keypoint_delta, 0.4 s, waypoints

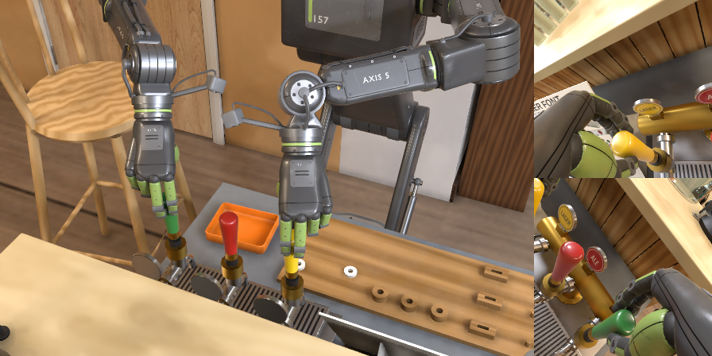R -176 732 803, 0 100 0, 1 0 -100, 22, tips 15 29 124, 24 66 125, 7 67 125, -10 42 56, -22 42 51. L 24 731 712, -1 100 0, -2 0 100, 21, tips 14 -29 124, 24 -66 125, 6 -65 124, -10 -42 56, -22 -42 51. Base. Camera 985, -1 65 76, 100 2 0

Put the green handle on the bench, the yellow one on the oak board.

R499500500484500480515500521t502527490i498487496m499487495r500500500l501499501 L499500500486500479517500520t504473490i498515495m500513495r500500501l500500500 B500500500
